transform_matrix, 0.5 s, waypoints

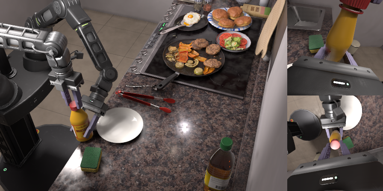R 486 -191 209, 8 1 -100, 100 -4 8, 36. L 495 -206 61, -11 -86 -49, -98 17 -8, 59. Camera 1041 -872 1065, -27 66 -70, 93 37 -1
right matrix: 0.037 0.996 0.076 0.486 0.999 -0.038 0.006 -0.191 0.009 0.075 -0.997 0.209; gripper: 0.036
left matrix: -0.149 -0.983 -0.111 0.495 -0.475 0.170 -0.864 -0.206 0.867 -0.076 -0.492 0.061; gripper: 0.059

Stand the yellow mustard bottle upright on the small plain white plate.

right matrix: 0.025 0.997 0.078 0.486 1.000 -0.025 0.004 -0.192 0.006 0.078 -0.997 0.209; gripper: 0.049
left matrix: -0.152 -0.982 -0.117 0.495 -0.473 0.176 -0.863 -0.206 0.868 -0.076 -0.491 0.061; gripper: 0.054
